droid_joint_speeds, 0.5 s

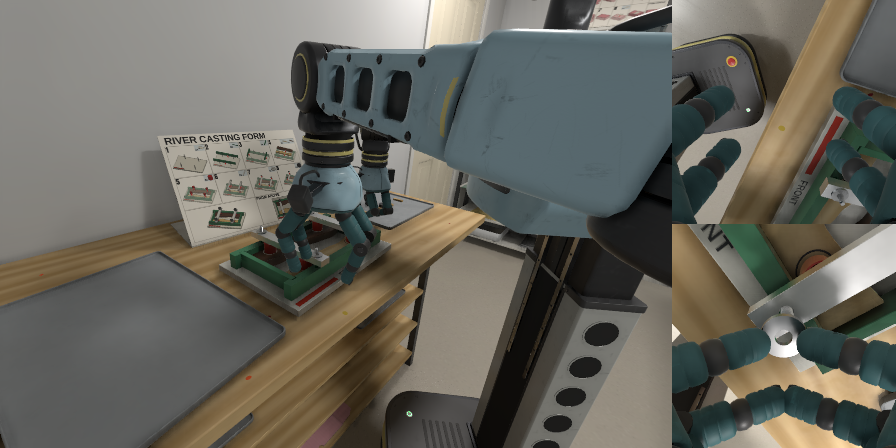R joints 93 42 -97 131 89 -85 153, 328 -95 103, 0 0 -100, 45 -89 0, 12, tips 19 -14 108, 19 14 108, -19 6 108, -19 -6 108. L joints 97 67 -88 123 -83 95 45, 394 238 171, 0 0 -100, 98 -22 0, 56, tips 19 36 131, 19 -36 131, -19 -36 131, -19 36 131. Torso joints 704. Base. Camera 352 587 376, 8 -92 -39, -99 -10 4

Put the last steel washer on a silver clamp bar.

[-0.03, -0.01, -0.11, -0.02, -0.10, 0.09, 0.00, 1.00, 0.000, 0.000, 0.000, 0.000, 0.000, 0.000, 0.000, 0.000, 0.000, 0.000, 0.000, 0.000, 0.02, 0.00, -0.02, 0.00, 0.00, -0.01, 0.00, 0.50, 0.000, 0.000, 0.000, 0.000, 0.000, 0.000, 0.000, 0.000, 0.000, 0.000, 0.000, 0.000, 0.000, 0.000, 0.000, 0.000]
